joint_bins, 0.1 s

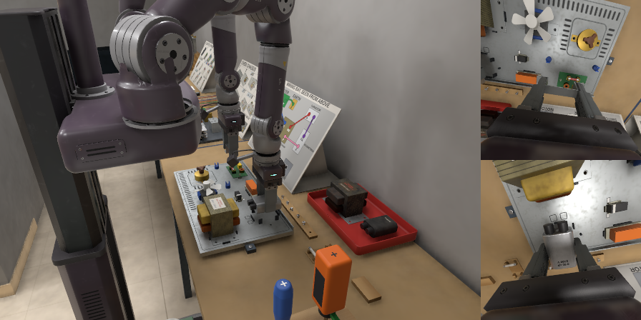R joints -27 54 33 100 1 -7 28, 316 -56 52, 0 -1 -100, 4 100 -1, 49. L joints -4 9 79 90 2 2 1, 288 174 116, 0 0 -100, 1 100 0, 56. Torso joints 901. Base. Camera 15 -768 568, 28 85 -45, 95 -32 -3

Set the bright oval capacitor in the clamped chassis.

128 129 128 128 127 128 129 107 128 128 128 128 128 128 127 127 128 128 128 128
